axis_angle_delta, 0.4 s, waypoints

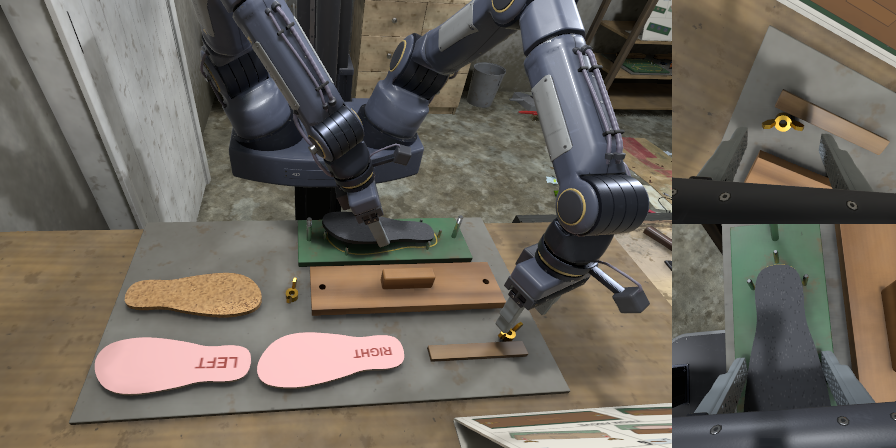R 373 77 64, 0 43 -90, 100 -1 0, 72. L 597 264 80, 0 0 -100, 34 -94 0, 70. Base. Camera 900 -87 578, -72 11 -69, 10 99 6

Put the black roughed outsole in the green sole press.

right position: 0.0 1.0 -1.1; rotation: 1.00 -0.06 0.01 3.1; gripper: 6.0
base: 0.0 0.0 0.0
